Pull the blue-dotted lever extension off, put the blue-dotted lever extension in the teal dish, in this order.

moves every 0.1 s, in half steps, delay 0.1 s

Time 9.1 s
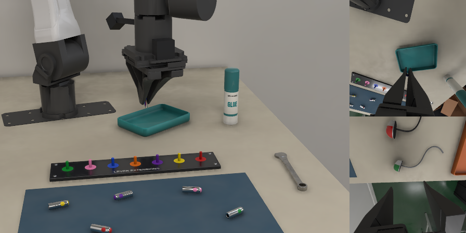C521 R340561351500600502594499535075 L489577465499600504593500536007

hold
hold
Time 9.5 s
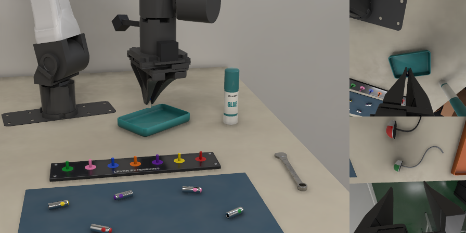C521 R340561351500600502594499535075 L490578469498600504593501536007

L500516500
L500528500
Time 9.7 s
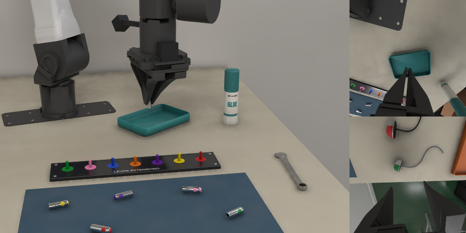C521 R340561351500600502594499535075 L490579469498600504593501536007

L500536498
L500536500
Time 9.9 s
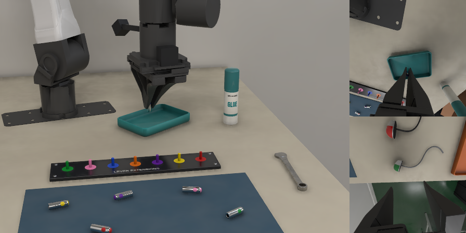C521 R340561351500600502594499535075 L490581469498600504594500535007

L498532502
L498524500
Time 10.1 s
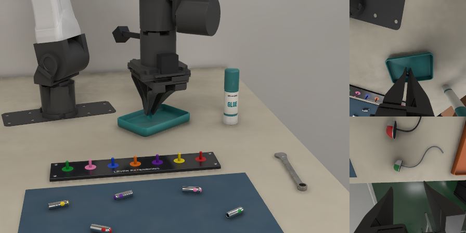C521 R340561351500600502594499535075 L491583469498600504593500536007

L498516500
hold
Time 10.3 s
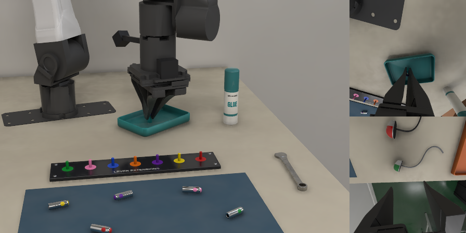C521 R340561351500600502594499535075 L490585469498600504593500536007

hold
L498510500498500502515
hold
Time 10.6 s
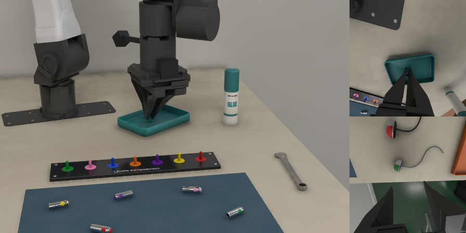C521 R340561351500600502594499535075 L490585469498600504593500536007

hold
hold
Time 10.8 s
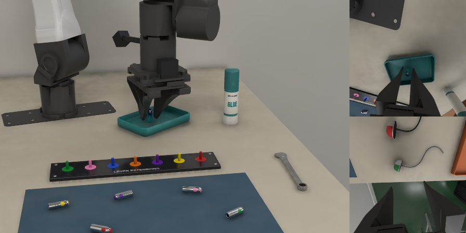C521 R340561351500600502594499535075 L490585469498600503593501536022

L498502500
L496486500
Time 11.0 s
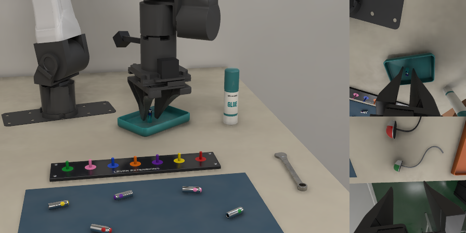C521 R340561351500600502594499535075 L491585469499600503593500536022

L496460502
L500428500
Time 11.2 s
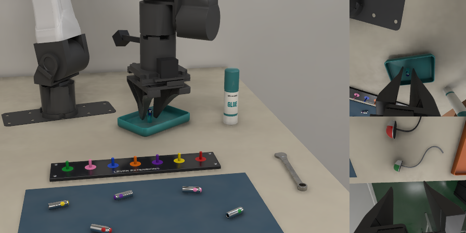C521 R340561351500600502594499535075 L490585469498600503594501535022

L504406496
L504400498
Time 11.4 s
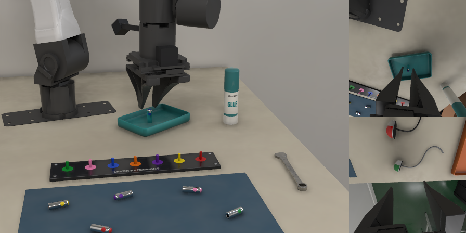C521 R340561351500600502594499535075 L490578469497600504593501535022

L502408500500500500540
L500426500500500500540
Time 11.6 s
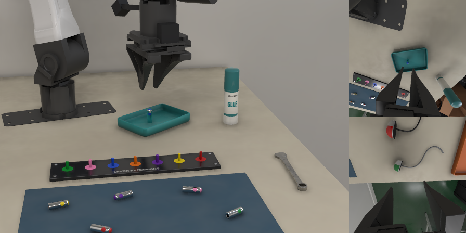C521 R340561351500600502594499535075 L490570469498600503593501536022

L500450500500500500540
L500472500498500500527
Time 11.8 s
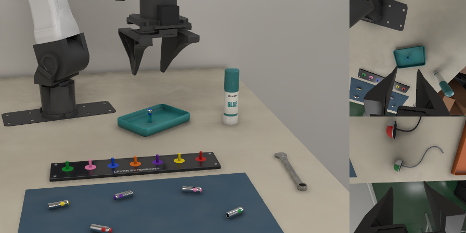C521 R340561351500600502594499535075 L490564469497600504593501536059

hold
hold
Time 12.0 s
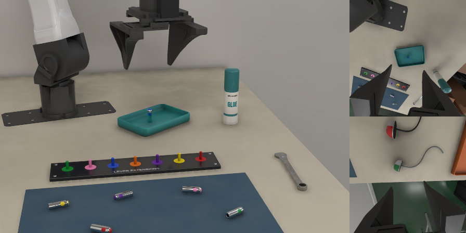C521 R340561351500600502594499535075 L490562469497600504593502536075

L502494500500500498500
hold
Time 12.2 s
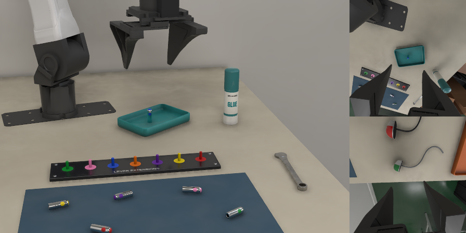C521 R340561351500600502594499535075 L490562469497600504593502536075

L502496500
hold
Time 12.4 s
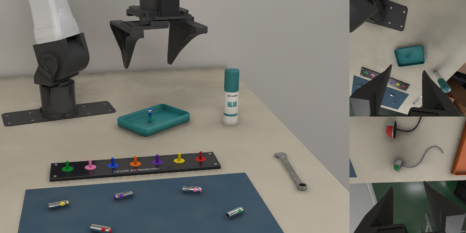C521 R340561351500600502594499535075 L490562469497600504593501536075

hold
hold
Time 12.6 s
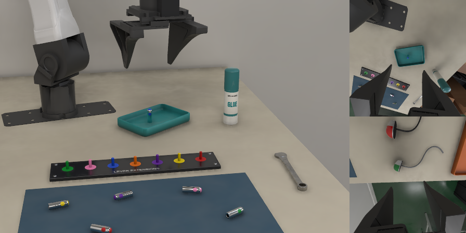C521 R340561351500600502594499535075 L490562469497600504593501536075

hold
hold
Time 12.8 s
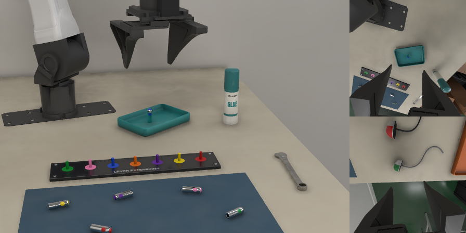C521 R340561351500600502594499535075 L490562469497600504593501536075

hold
hold
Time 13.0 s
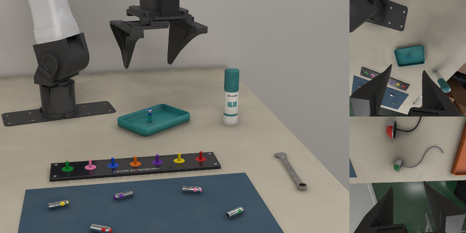C521 R340561351500600502594499535075 L490562469497600504593501536075

done
